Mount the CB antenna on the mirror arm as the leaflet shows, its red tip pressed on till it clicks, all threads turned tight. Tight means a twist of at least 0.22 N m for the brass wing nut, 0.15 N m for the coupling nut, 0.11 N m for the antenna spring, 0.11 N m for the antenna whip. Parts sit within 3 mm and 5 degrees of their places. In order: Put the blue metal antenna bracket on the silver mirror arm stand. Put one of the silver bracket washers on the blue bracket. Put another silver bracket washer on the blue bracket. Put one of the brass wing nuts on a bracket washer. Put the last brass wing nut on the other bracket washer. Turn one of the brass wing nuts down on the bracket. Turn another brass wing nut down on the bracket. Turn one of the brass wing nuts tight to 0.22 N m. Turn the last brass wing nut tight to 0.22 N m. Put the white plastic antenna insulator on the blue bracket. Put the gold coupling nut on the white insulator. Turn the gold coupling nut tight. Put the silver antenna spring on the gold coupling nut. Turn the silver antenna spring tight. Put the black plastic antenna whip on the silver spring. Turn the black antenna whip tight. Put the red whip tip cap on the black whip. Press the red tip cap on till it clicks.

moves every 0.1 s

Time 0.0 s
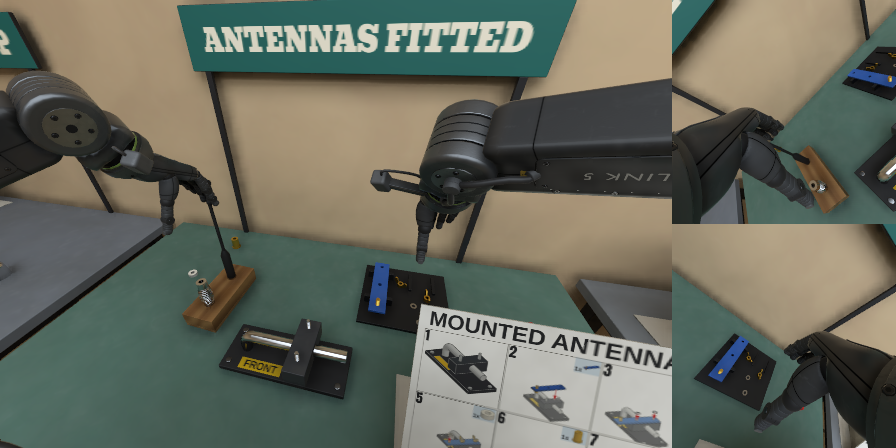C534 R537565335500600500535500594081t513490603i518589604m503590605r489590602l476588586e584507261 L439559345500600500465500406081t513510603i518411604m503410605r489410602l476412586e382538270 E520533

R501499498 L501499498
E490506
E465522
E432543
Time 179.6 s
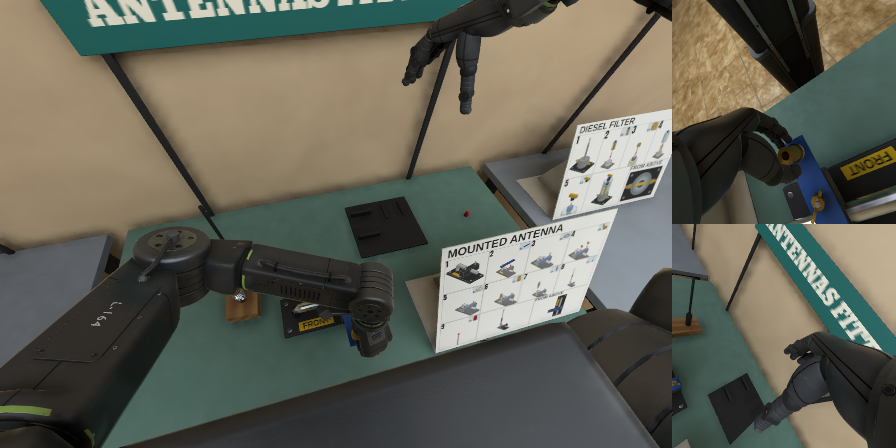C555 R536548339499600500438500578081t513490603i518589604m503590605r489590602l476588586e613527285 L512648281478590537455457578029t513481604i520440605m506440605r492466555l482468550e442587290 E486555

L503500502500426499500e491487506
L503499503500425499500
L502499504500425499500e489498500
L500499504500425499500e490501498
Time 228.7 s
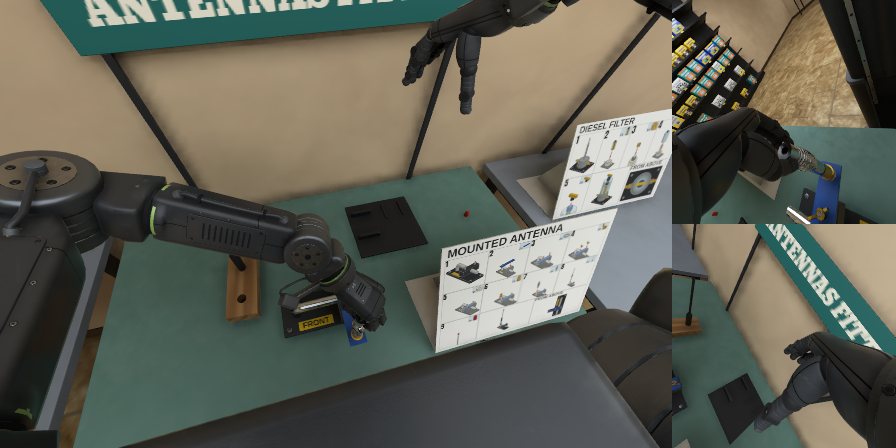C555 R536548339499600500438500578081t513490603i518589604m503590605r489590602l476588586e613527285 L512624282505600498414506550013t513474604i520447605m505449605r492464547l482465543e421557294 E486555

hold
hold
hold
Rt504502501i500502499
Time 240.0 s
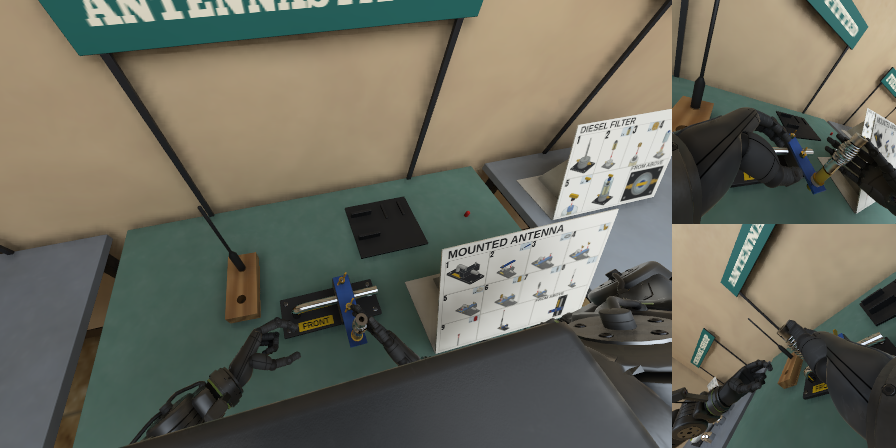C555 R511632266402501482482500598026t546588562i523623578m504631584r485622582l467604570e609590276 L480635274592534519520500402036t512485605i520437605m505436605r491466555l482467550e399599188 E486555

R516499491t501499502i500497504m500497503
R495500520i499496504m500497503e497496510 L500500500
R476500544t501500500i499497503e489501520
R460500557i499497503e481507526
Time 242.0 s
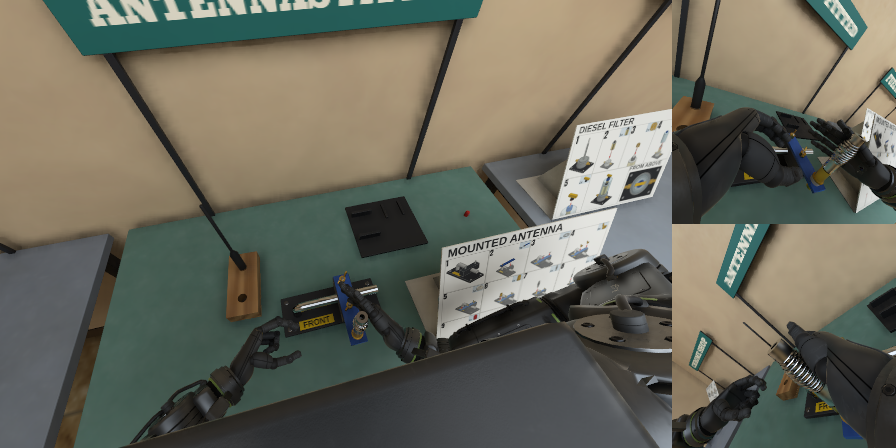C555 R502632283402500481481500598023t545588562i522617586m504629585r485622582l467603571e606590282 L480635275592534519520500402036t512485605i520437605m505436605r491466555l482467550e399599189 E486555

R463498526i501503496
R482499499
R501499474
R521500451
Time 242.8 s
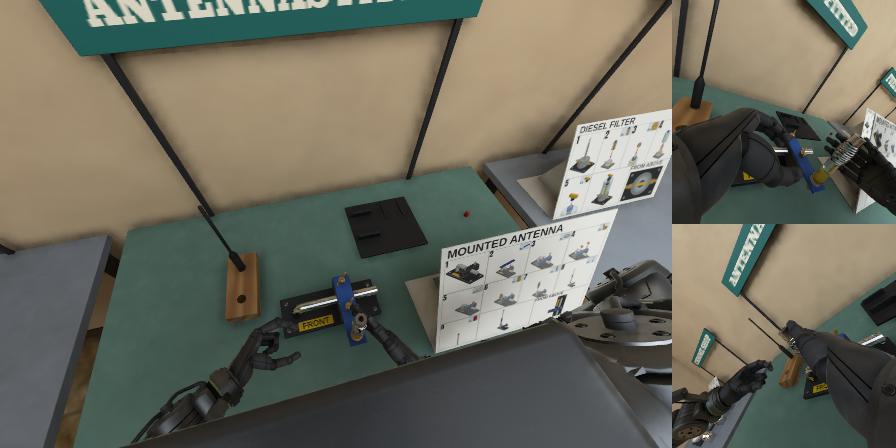C555 R511632266402500482482500598026t546588562i523623579m504629585r485622582l467604570e609590277 L480635274592534519520500402036t512485605i520437605m505436605r491466555l482467550e399599188 E486555

R518499490i500497504
R502499511i499496504
R492500523i499496503
R491500521i499500499
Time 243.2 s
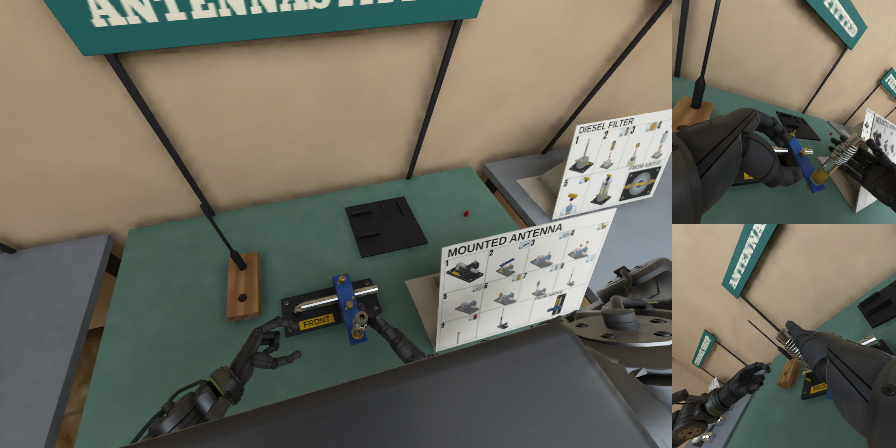C555 R513632270402500481481500598023t547587563i522617585m504629585r485622582l467603571e611588278 L480635275592534519520500402036t512485605i520437605m505436605r491466555l482467550e399600189 E486555

R494500513i500502497
hold
hold
hold
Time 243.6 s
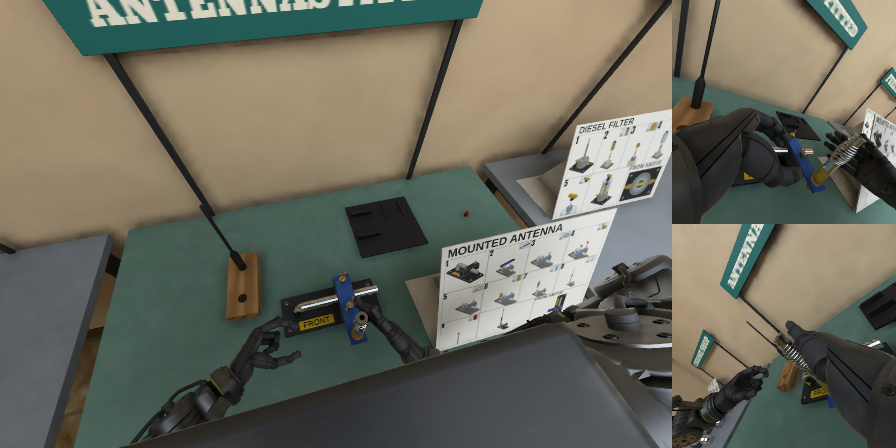C555 R512632272402500481481500598023t547587563i522618585m504629585r485622582l467603571e610588279 L480635275592534519520500402036t512485605i520437605m505436605r491466555l482467550e399600189 E486555

R476500526
R453500551e476514525
R445499554e470518528
R456498536e475515521
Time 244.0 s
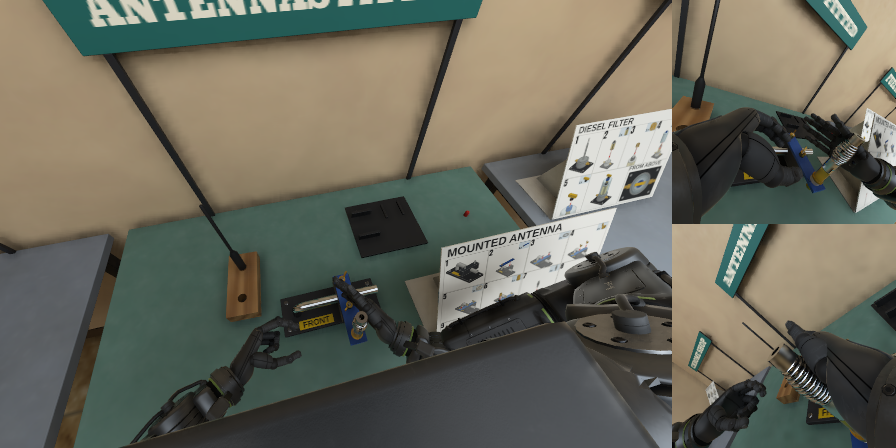C555 R499632285402500481481500598024t547587563i522618585m504629585r485622582l467603571e604591284 L480635275592534519520500402036t512485605i520437605m505436605r491466555l482467550e399599189 E486555

R479499504
R501499476
R520499451
R534499435
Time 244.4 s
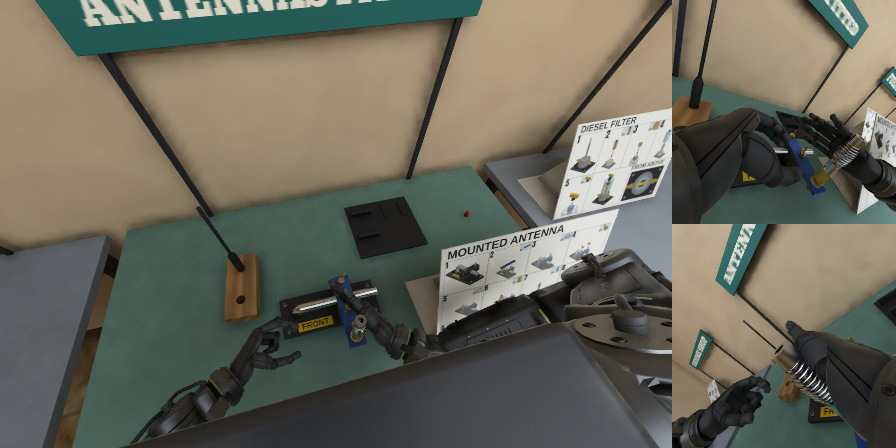C555 R500632279402500480480500598023t544588562i522618585m504629585r485622582l467603571e603592282 L480635274592535519520500402036t512485605i520437605m505436605r491466555l482467550e398599187 E486555

R541499433
R541498443e519490478
R531499466t503498502
R516499492i500497503
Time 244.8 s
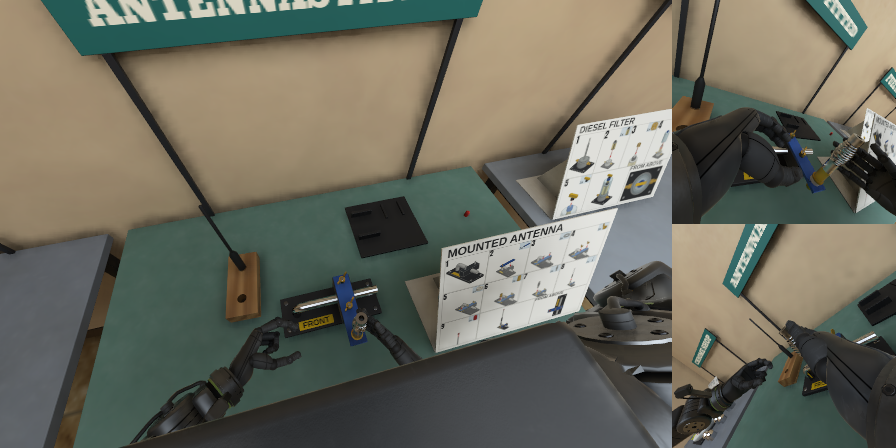C555 R513632265402500482482500598026t547587562i523622579m503630584r485622581l467603571e610589276 L480635274592534519520500402036t512485605i520437605m505436605r491466555l482467550e399599188 E486555

R495500520i500497504
R477500542t499500500i499499501
R461500555t499500500i500500498
R453499558i500500499e475512527
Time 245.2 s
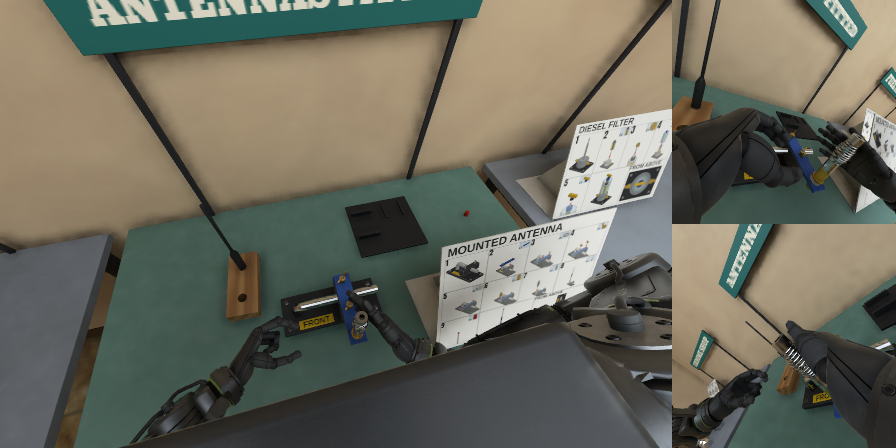C555 R506632278402500481481500598024t546587562i522618584m504629585r485622582l467603571e608589280 L480635275592534519520500402036t512485605i520437605m505436605r491466555l482467550e399599189 E486555

R454499546
R463498527i500500499
R482499499i500503496
R501499474t501500500
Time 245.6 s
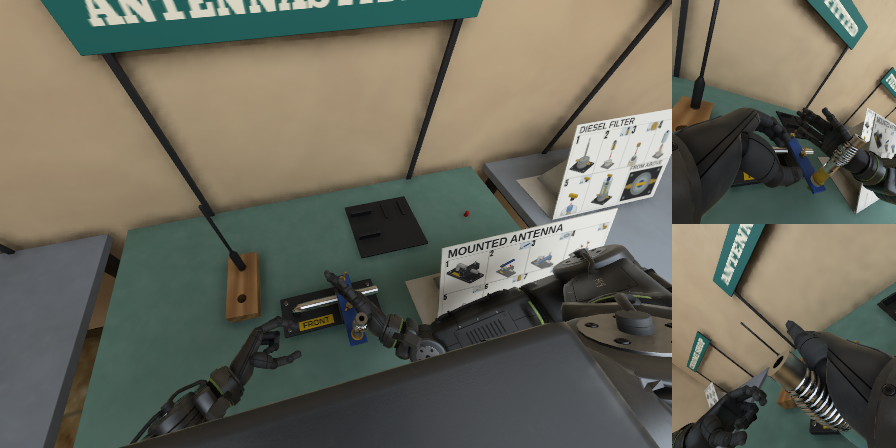C555 R496632286402500481481500598023t546587562i522617586m504629585r485622582l467603571e601593286 L480635274592535519520500402036t512485605i520437605m505436605r491466555l482467550e399599188 E486555

R521499451
R535499435t499500500
R542499432t499500500e521493473
R541498441t501499501e518491477
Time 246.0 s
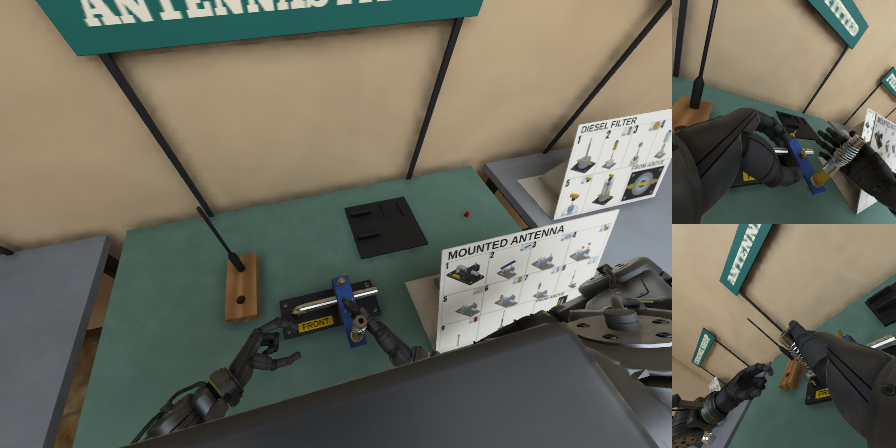C555 R507632269402500481481500598023t544589560i523621581m504629585r485622582l467603571e607591278 L480635274592535519520500402036t512485605i520437605m505436605r491466555l482467550e399599187 E486555

R531499465t504498502e513490487
R518500490t503498502i499497503
R503500511t501500500
R492500523i499496503
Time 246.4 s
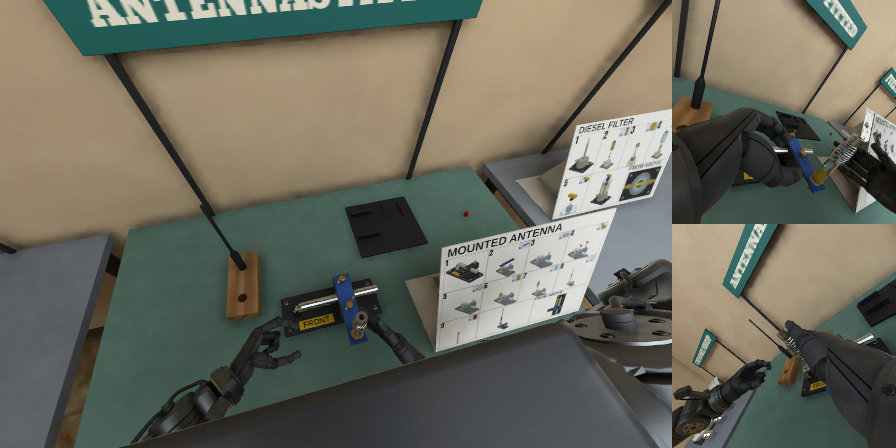C555 R514632268402500482482500598024t547587562i522619584m504629585r485622582l467603571e611588277 L480635275592534519520501402036t512485605i520437605m505436605r491466555l482467550e399600189 E486555

R490499521t499500500i499501498
Rt501500500i500502496
Rt499500500
R500500500
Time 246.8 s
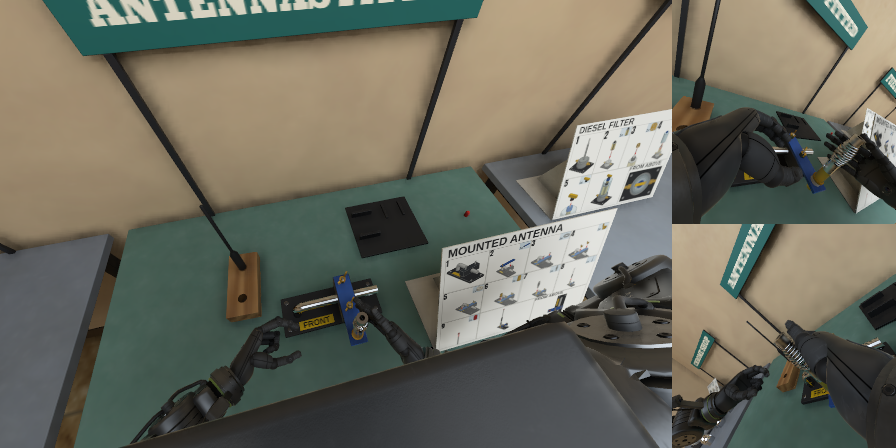C555 R512632272402500481481500598024t547587562i522618584m504629585r485622582l467603571e610588278 L480635275592534519520500402036t512485605i520437605m505436605r491466555l482467550e399599189 E486555

Rt499500500
hold
R508498501 L508500501t500505500i500495500m500496500
R524494504 L522499505
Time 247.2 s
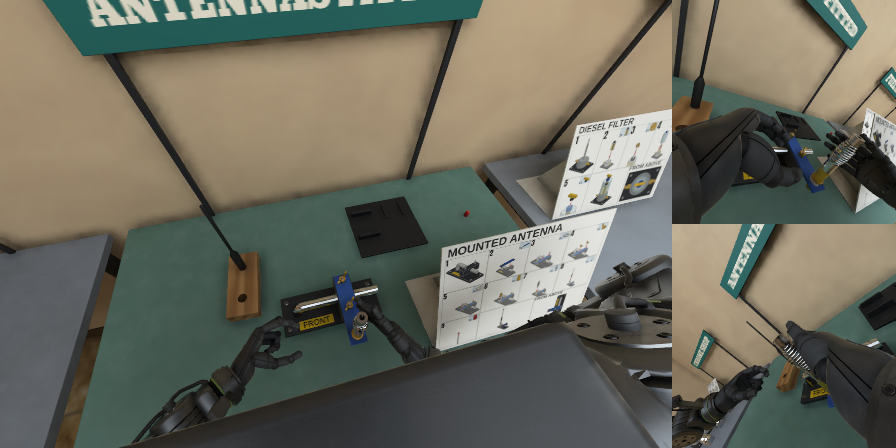C555 R513632272402500481481500598024t546587562i522618584m504629585r485622582l467603571e611588279 L481635275592534519520500402040t512487605i520435605m505434605r491466555l482467550e400600189 E486555

R539489501 L537499509
R549483492 L547498512
R551478482 L552498513500500500500
R550475476 L554498512
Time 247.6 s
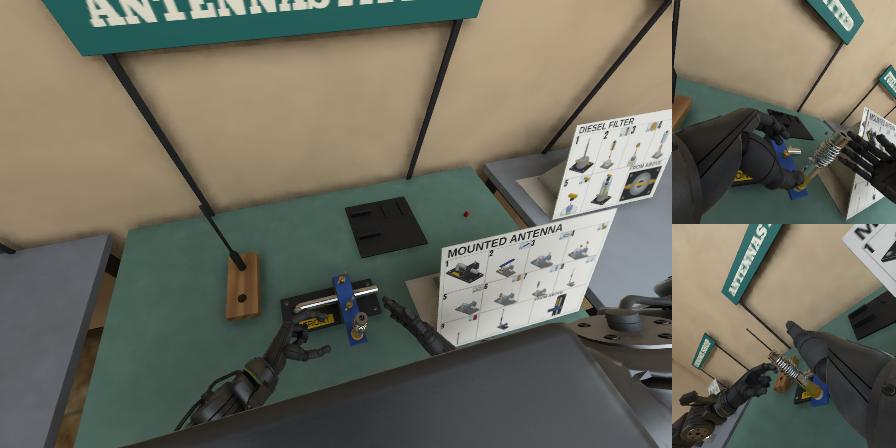C555 R528627269402501482482500598024t546587562i522618584m504629585r485622582l467603571e618576274 L496635279592534519520500402045t512490605i520432605m506432605r491466555l482467550e408609193 E486555

R540479478 L551498511e540530517
R525486485 L546499510e537525516
L535499507500500500500e529518512
L520499504
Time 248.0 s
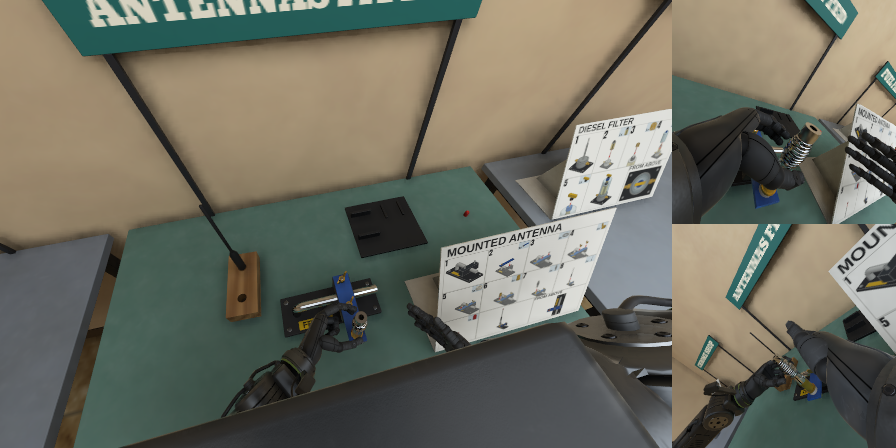C555 R536622265402500482482500598024t546587562i522619584m504629585r485622582l467603571e622566269 L510635282592534519520500402045t512490605i520432605m506432605r491466555l482467550e420618198 E486555

L508499502
hold
hold
hold
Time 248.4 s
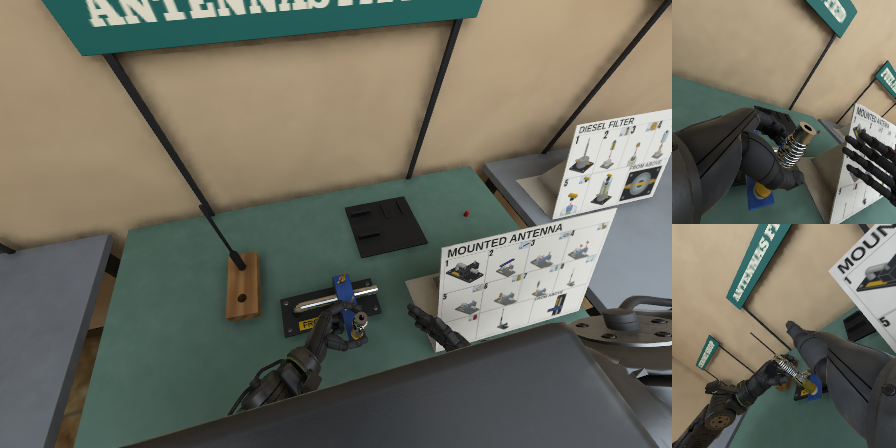C555 R536622265402500481481500598024t546587562i522619584m504629585r485622582l467603571e622566269 L512635282592534519520500402045t512490605i520432605m506432605r491466555l482467550e422619199 E486555

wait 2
R498500500 L498500500
Ri500500499
R498500500
L498500499
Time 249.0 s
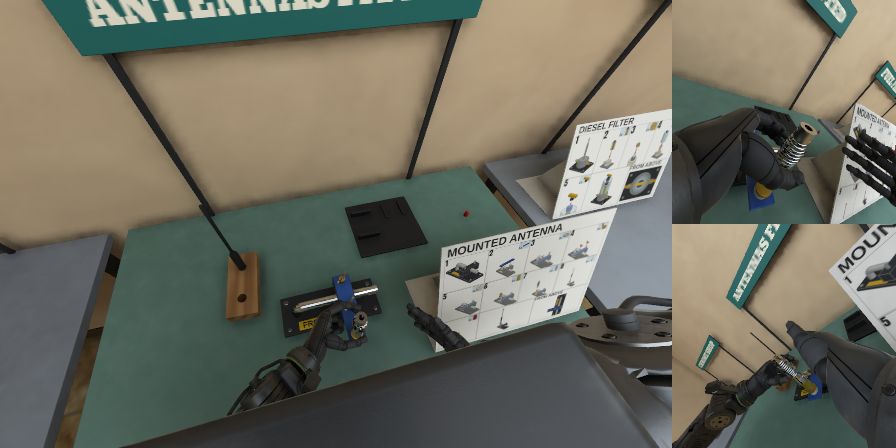C555 R536622265402500482482500598023t546587562i522617586m504629585r485622582l467603571e622566269 L511635282592534519520500402045t512490605i520432605m506432605r491466555l482467550e422619199 E486555

Ri501503496
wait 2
Lt500493500i500506500m500506500
Lt500488500i500511500m500511500
Lt500487500i500512500m500512500
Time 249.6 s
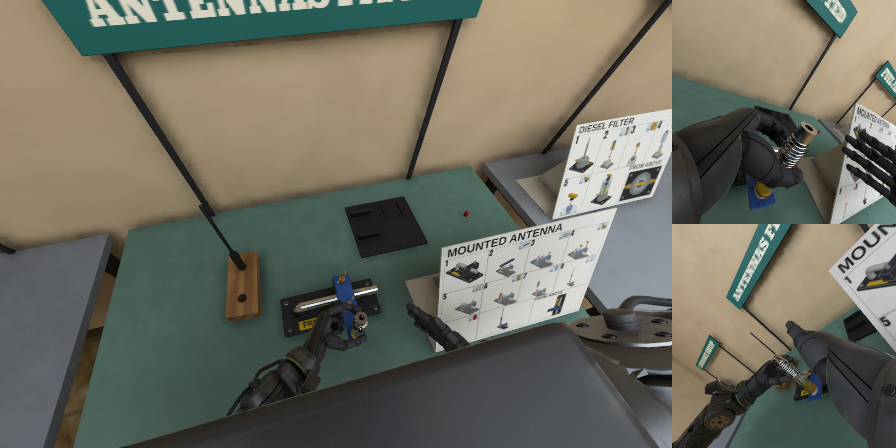C555 R536622265402500481481500598024t546587562i522618585m504629585r485622582l467603571e622566269 L511635282592534519520500402035t512485605i520437606m506437605r491466555l482467550e422619199 E486555

Li500509500
Lt501492498i500503499m500503499l500500499
L499499500t502480493i499508497m499508496r500500498l500500498
Lt504468486i498514495m499514493
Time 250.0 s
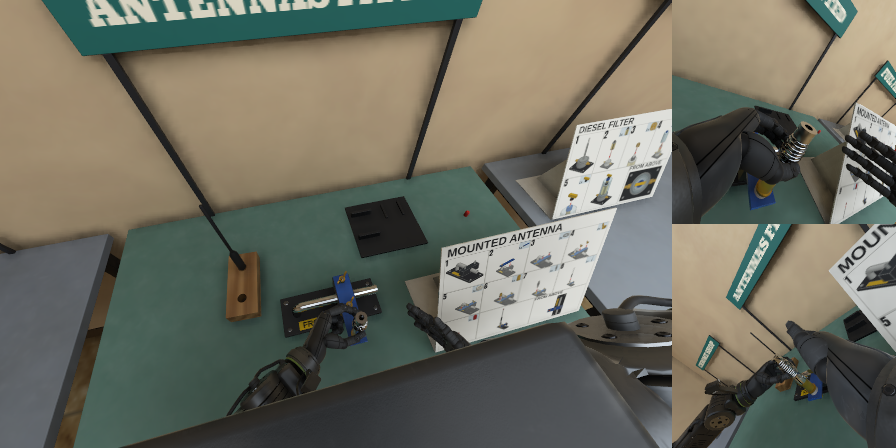C555 R536622265402500481481500598024t546587562i522618585m504629585r485622582l467603571e622566269 L511635282592534519520500402023t512479604i520443605m505443605r492466554l482467549e422619199 E486555

Lt504468486i498515495m499515493r500500497l501500498
Lt505467485i498517494m500516493l501499498
L498499501500501500500r500500498
L498499501500507499500r500500498l500500498
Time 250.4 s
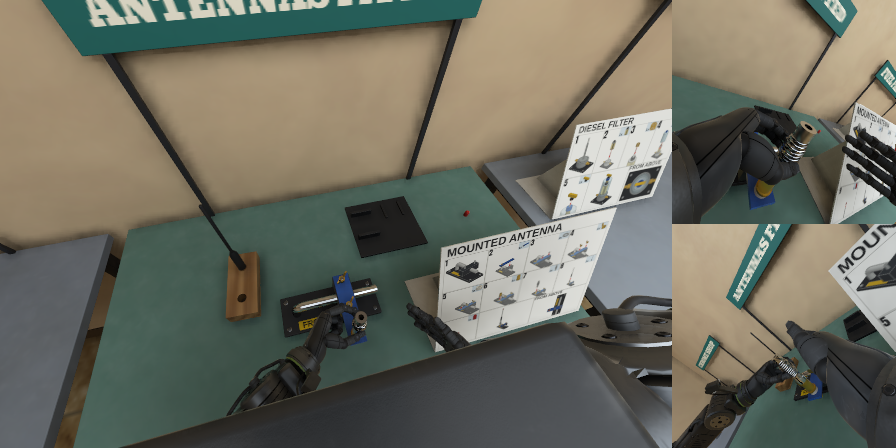C555 R536622265402500481481500598024t546587562i522618584m504629585r485622582l467603571e622566269 L511635282592535519520500402022t512478604i520444605m506443604r492466552l483466547e422619199 E486555

L499499502500514499500r500500498l500500498
L499499503500520499500
L499499503500523500500r500500498l500500498
L499498503500524500500
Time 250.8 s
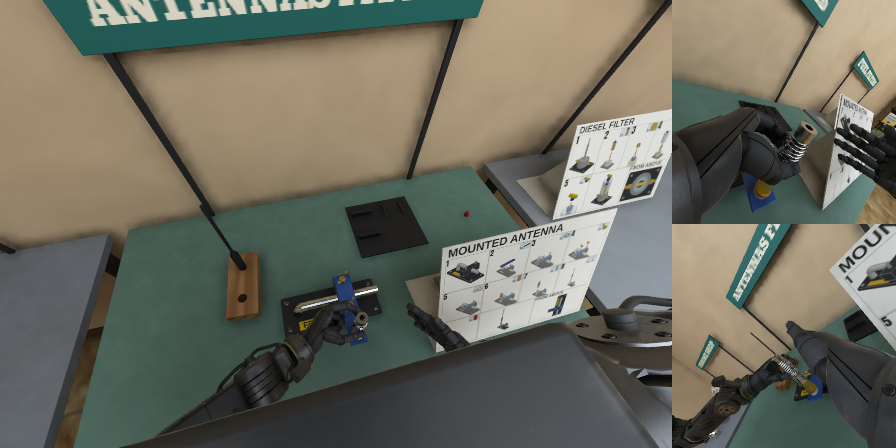C555 R536622265402500482482500598024t546587562i522618584m504629585r485622582l467603571e623566269 L512635282594534499499500400022t512479604i520444605m506444604r492466550l482467544e411617214 E486555

L499498503500524501500
Ri500502497 L499498503500524500500t504466484i498515495m498514495r500499498l500499499
L499498502500524500500
L498499502500524500500
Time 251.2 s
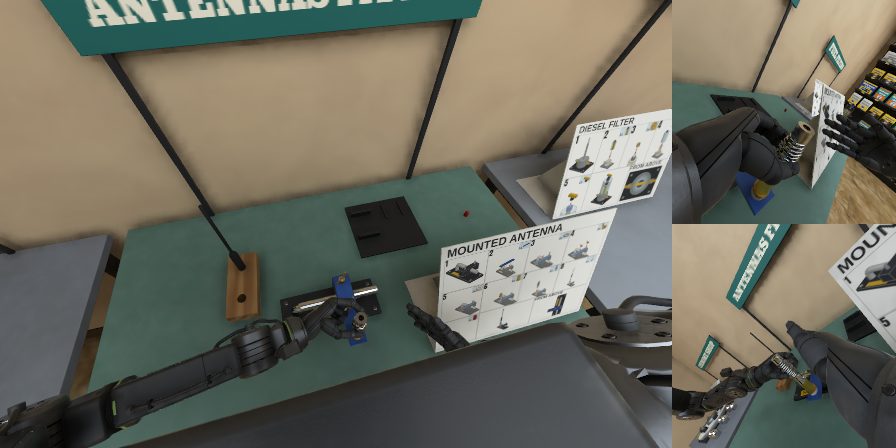C555 R536622265402500482482500598024t546587562i522618584m504629585r485622582l467603571e622566269 L512635282591534476474501403021t512478604i520445604m504445604r492465548l482466543e400609238 E486555

L497499503500524501500
L497499504500525501500
L496499504500525501500
L496499505500524501500
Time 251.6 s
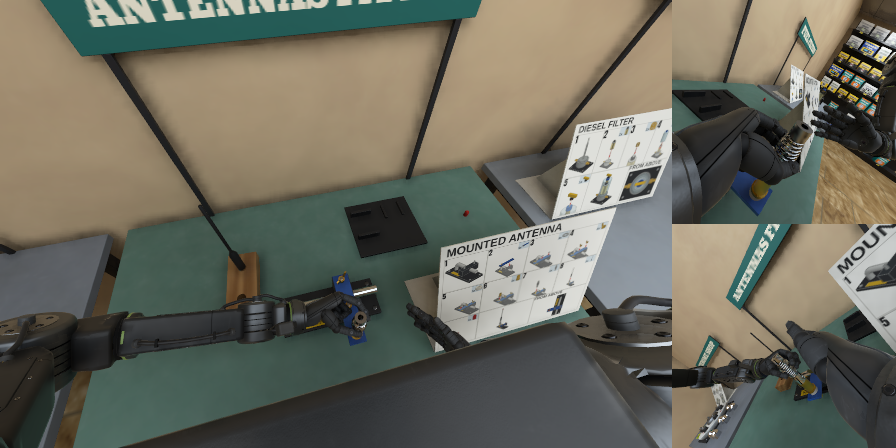C555 R536622265402500482482500598024t546587562i522618584m504629585r485622582l467603571e622567269 L513635282582534453450501414019t513477604i520446604m504445604r492465547l482466543e398595262 E486555

L495499506500524501500
L495499506500524501500
L495499506500523502500
L494499507500517502500
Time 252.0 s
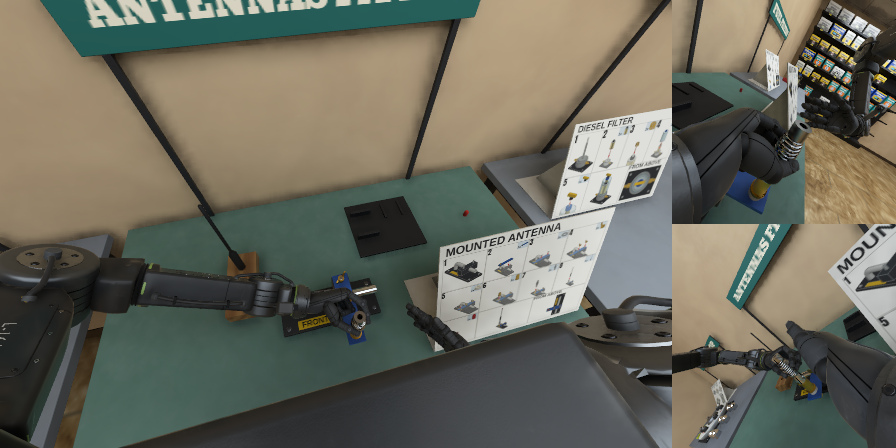C555 R536622265402500482482500598024t546587562i522618584m504629585r485622582l467603571e621567270 L512635282567534434430501429017t513476604i520447604m504446604r492465547l482466543e405581281 E486555

hold
hold
hold
L493499507499501500500
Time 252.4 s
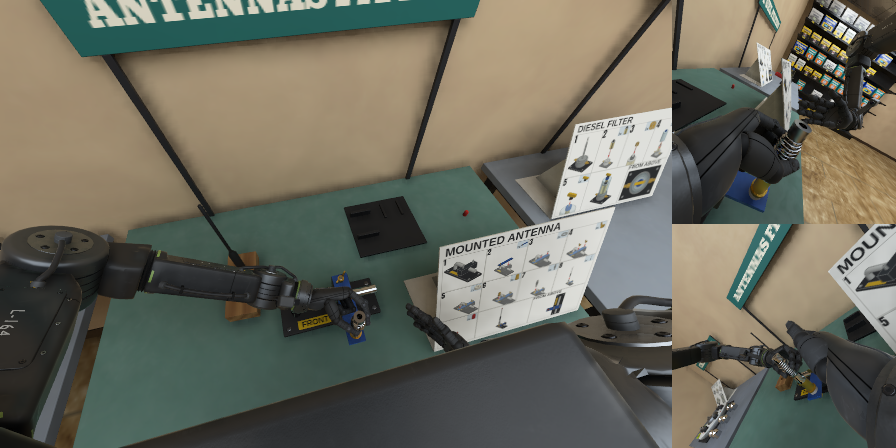C555 R535622265402500482482499598024t546587562i522618584m504629585r485622582l467603571e621567270 L512635282563535431426500433016t514475604i520448604m504446604r492465547l482466543e409577285 E486555

hold
Lt503470486m501513495r500499499l500499500
hold
Lt501484495i499506499m500507498
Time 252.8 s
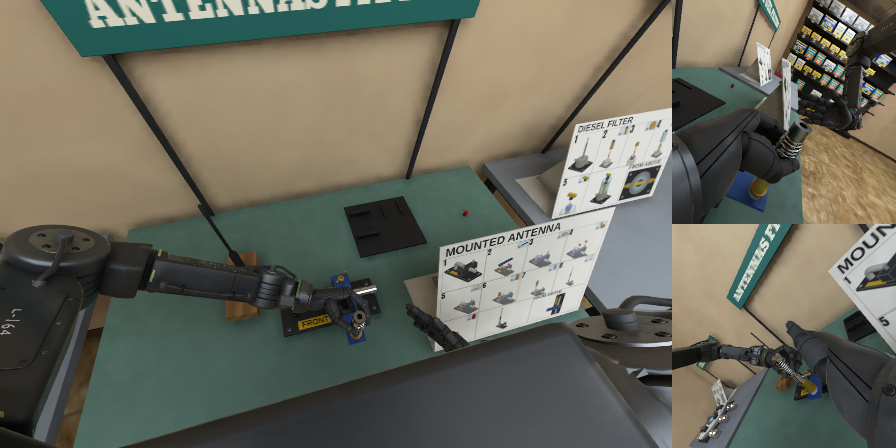C555 R535622265402500481481499598024t546587562i522619584m504629585r485622582l467603571e621567270 L512635282563534430426500433016t514475604i520447604m505445604r492465547l482465543e409577286 E486555

Lt499500500i500501500m499500500r500501501l500501500
Lt500501500i500499500m499500500
Lt500501499m499499499
Lt500500499i499500499m499499499
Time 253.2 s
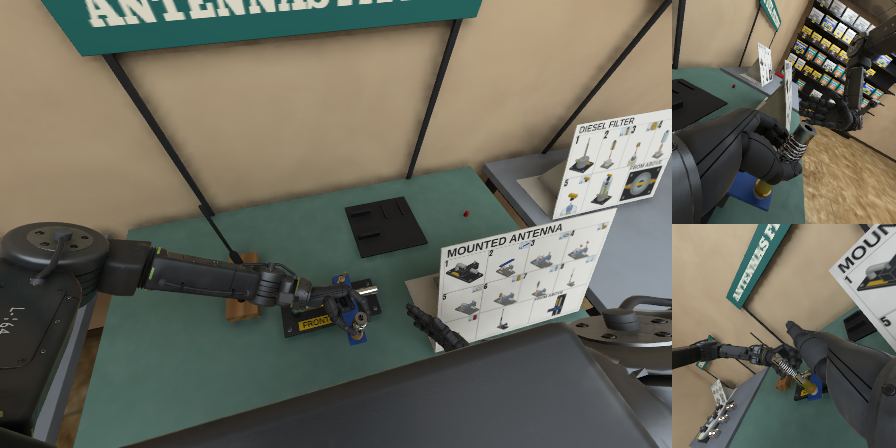C555 R536622265402500481481500598024t546587562i522619584m504629585r485622582l467603571e622567269 L512635283563534430426500433025t514481605i521442605m504443605r492466548l481466543e410576285 E486555

Ri500500499 Lt500500499i499501499m499498499
L499499499t499506499i499493499m500491500r500500502l501501503
Lt499512500i499486500m501487501r500499504
Ri500503496 Lt498512500i499485500m502490501r500501505l501502503
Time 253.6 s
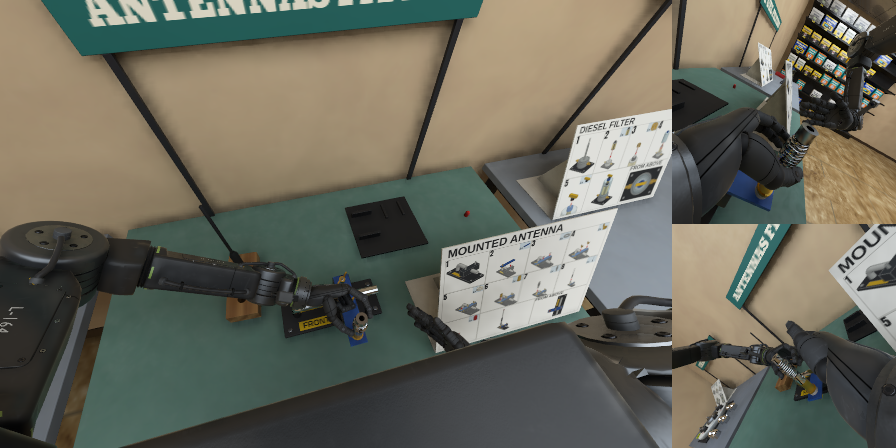C555 R536622265402500481481500598023t546587562i522617586m504629585r485622582l467603571e622567269 L512635283563534430426499433042t513488604i520433605m504433605r492465550l482467546e410576285 E486555

Lt499506501i500493501r500500503l500500504
Lt500501500i500501500m501499500l500500503
Lt500498500r500500502
Ll500500502
hold
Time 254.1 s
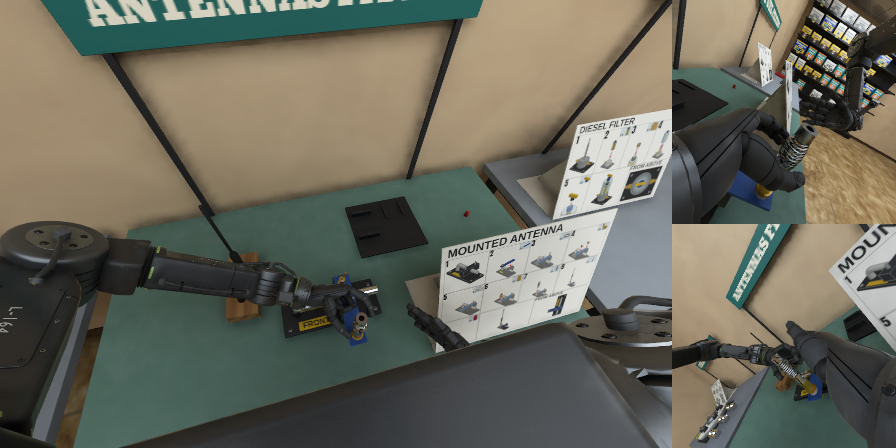C555 R536622265402500481481500598024t546587562i522618585m504629585r485622582l467603571e622566269 L512635283563534430426499433047t513491604i520431605m505431605r492466554l482467549e410576285 E486555

Lr500500502
hold
L491500506501499500500
L476500520501498500500
L458500528501494501500
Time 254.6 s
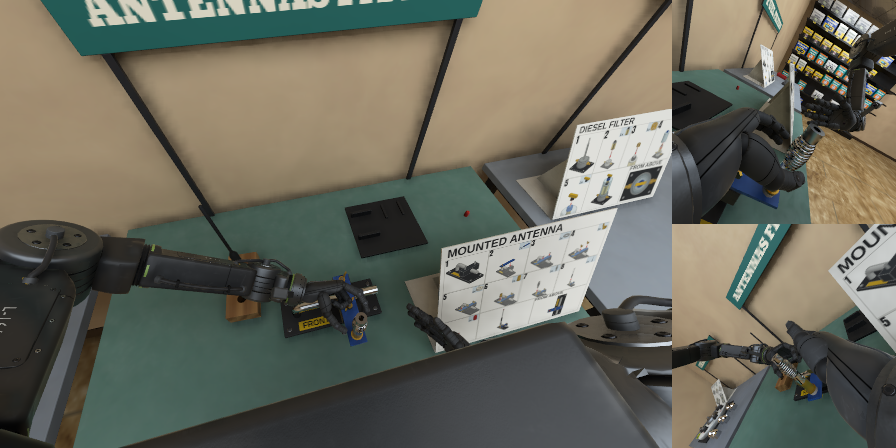C555 R536622265402500481481500598024t546587562i522618585m504629585r485622582l467603571e622566269 L508635287564535431427500432047t513491604i520431605m505431605r492466556l482467550e409575285 E486555

L443501525501489501500
L432502515502484502500
L427503503502481502500
L426503497502479502500
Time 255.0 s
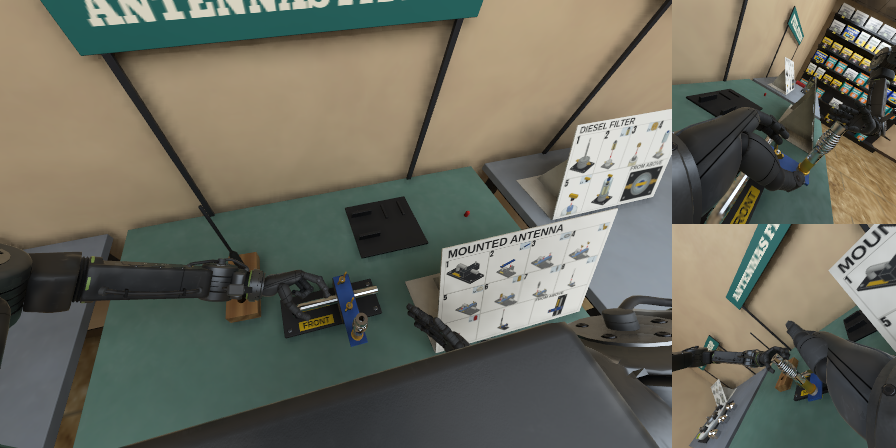C555 R536622264402500481481500598024t546587562i522618584m504629585r485622582l467603571e622566268 L487636292574537444440500420047t513491604i520431605m505431605r492466556l482467550e395571275 E486555

L426504497502478503500
L428504501502477503500
L429504507502476503500
L431504514501476503500
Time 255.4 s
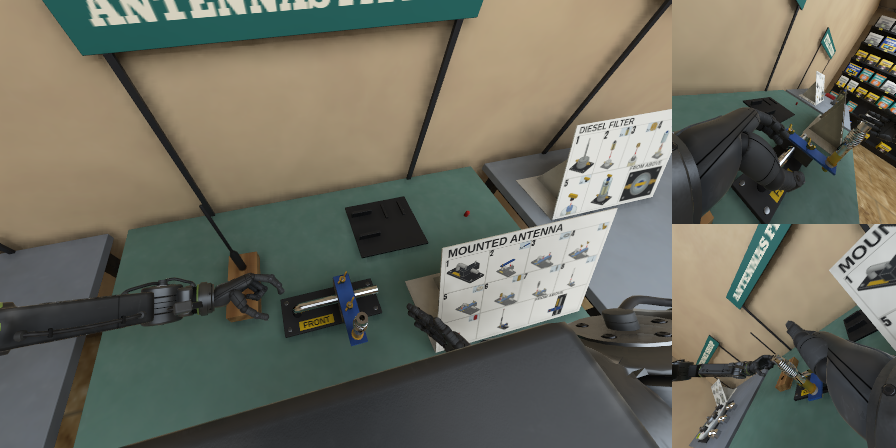C555 R536622265402500481481500598024t546587562i522618584m504629585r485622582l467603571e623566269 L464637295585541466463500407047t513491604i520431605m505431605r492466556l482467550e381569256 E486555

L433504520501475503500
L435503525501475504500
L437503529501475504500
L439503533501476504500
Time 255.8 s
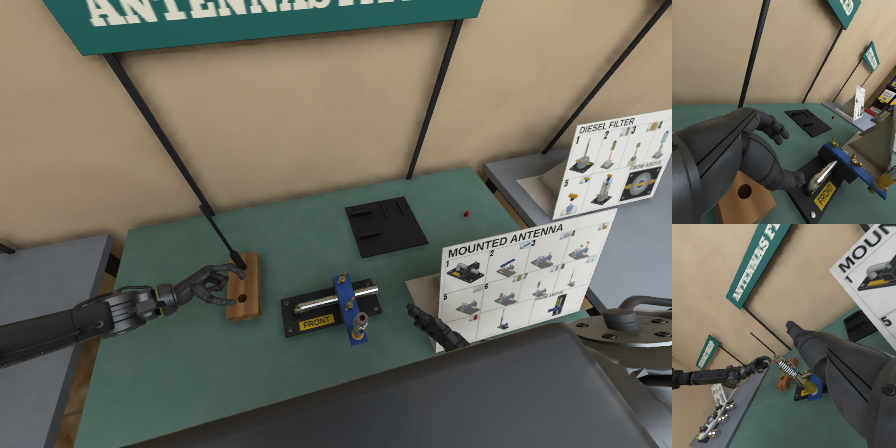C555 R536622265402500481481500598024t546587562i522619584m504629585r485622582l467603571e623566269 L443639304589545491490500400047t513491604i520431605m505431605r492466556l482467550e375567242 E486555

L441503536500476504500
L443505539500477504500
L446506542500478503500
L459511541500481503500
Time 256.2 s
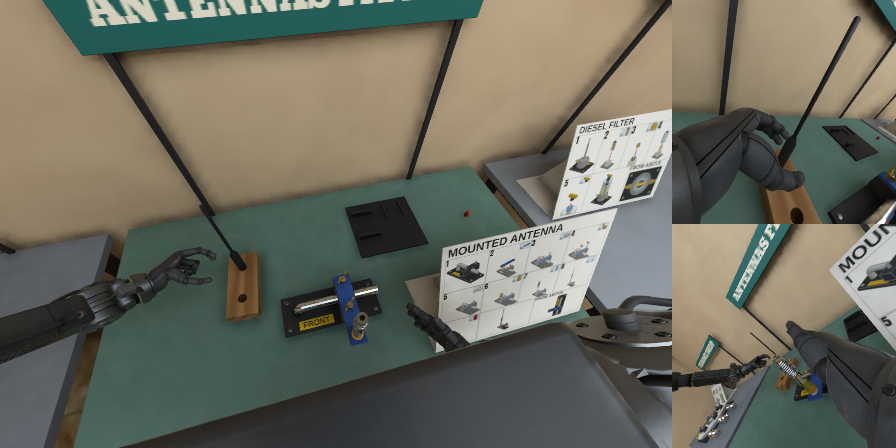C555 R536622265402500482482500598024t546587562i522619584m504629585r485622582l467603571e623566269 L424641318586548513515500401047t513491604i520431605m505431605r492466556l482467550e375568239 E486555

L480516537500485502500
Ri500500499 L498517527500490502500
L505512516500494501500
hold
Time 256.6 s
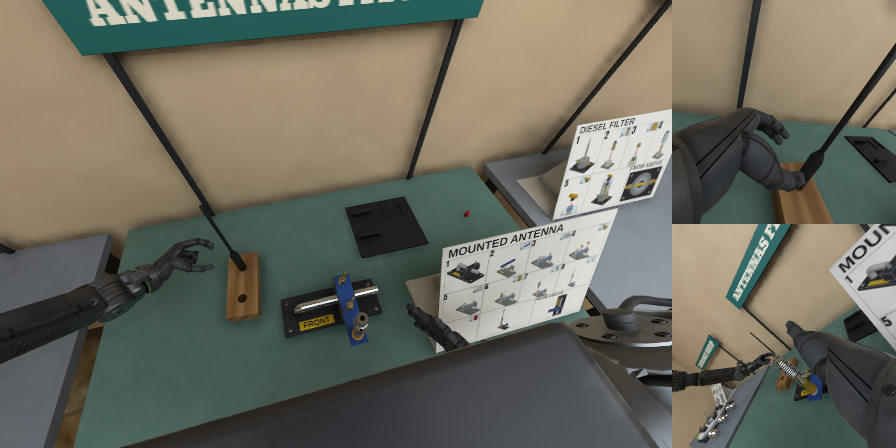C555 R536622265402500482482500598023t546587562i522617586m504629585r485622582l467603571e623566269 L421645326584550522526500403047t513491604i520431605m505431605r492466556l482467550e377573243 E486555

Ri501503496
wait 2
Ri500503496
hold
L501499499
hold
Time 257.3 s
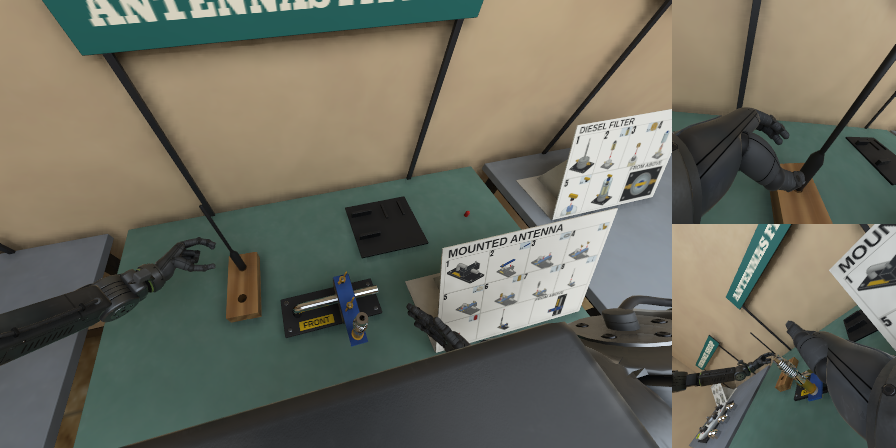C555 R536622265402500481481500598024t546587562i522618584m504629585r485622582l467603571e623566269 L422646327584550523526500404047t513491604i520431605m505431605r492466556l482467550e377574243 E486555

L501499499
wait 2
L510505500t500499500
L519510500t500490499i500505500m500504499r500500499l500500499
L526514502t500498500i500502500m500502500r499500500l501500500
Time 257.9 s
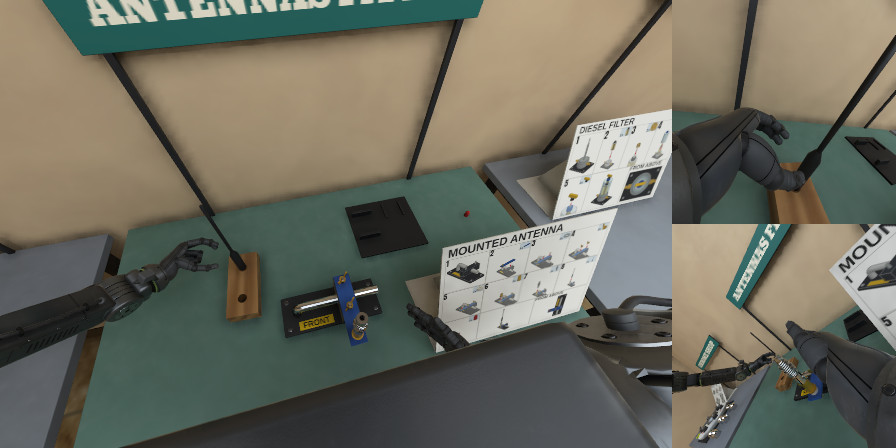C555 R536622265402500481481500598024t546587562i522618584m504629585r485622582l467603571e623566269 L424647327584550523526500404045t513489604i520432605m505431605r492466556l482467550e378575244 E486555

L526515504t500492500i500504500m500504500r500500499
L523513504t500502501i500500501m500501501r500500501
L518511504
L513507502
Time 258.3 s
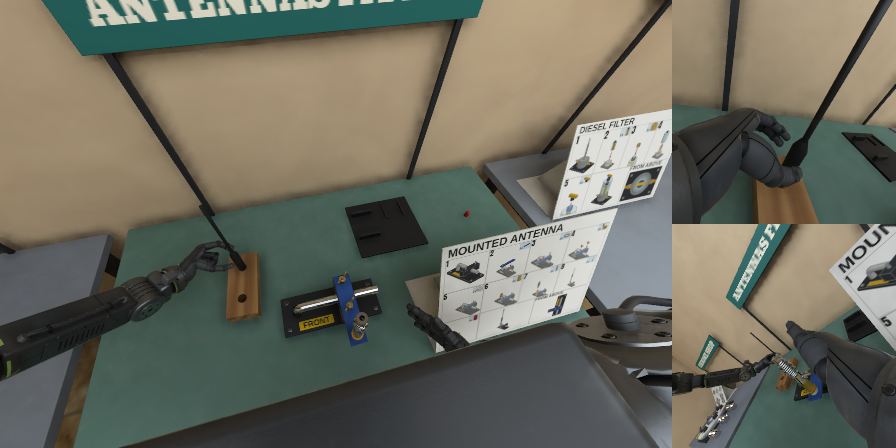C555 R536622265402500481481500598024t546587562i522618584m504629585r485622582l467603571e623566269 L432652328584550523526500404039t513486605i520434606m505434605r492466556l483467550e381581245 E486555

L508504501
Lr500500499
hold
hold
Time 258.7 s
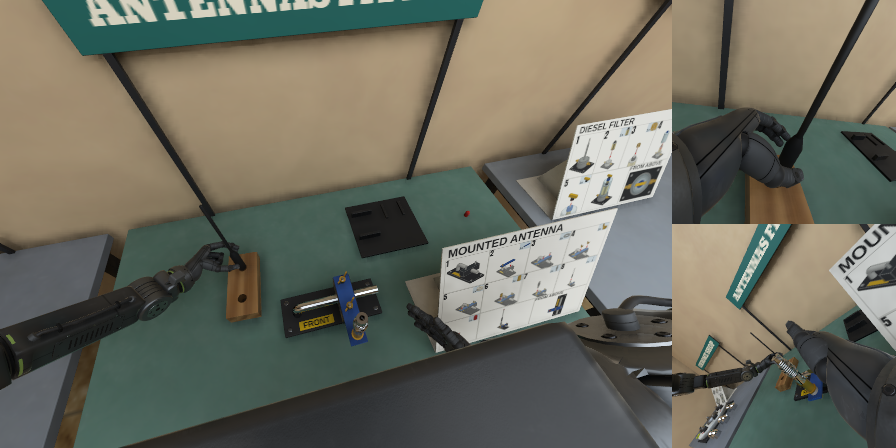C555 R536622265402500481481500598024t546587562i522619584m504629585r485622582l467603571e623566269 L434653329584550523526500404040t513487605i520434606m505434605r492466555l483467550e382583246 E486555

hold
hold
Ri500500499
L499500498
hold
Ri500503496
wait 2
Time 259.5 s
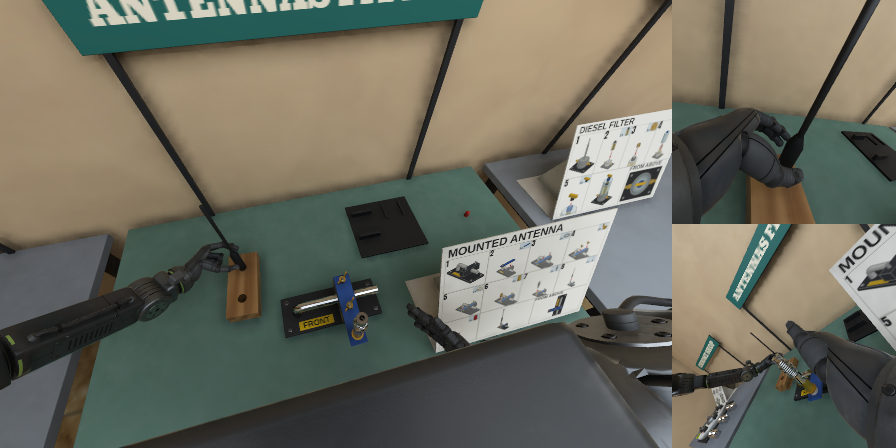C555 R536622265402500481481500598024t546587562i522618585m504629585r485622582l467603571e623566269 L434653329584550523526500404040t513487605i520434606m505434605r492466555l483467550e382583246 E486555

Lt500495500i500506500m500505500
hold
Lt500495500i500507500m500505500
Lt500495500i500508500m500506500
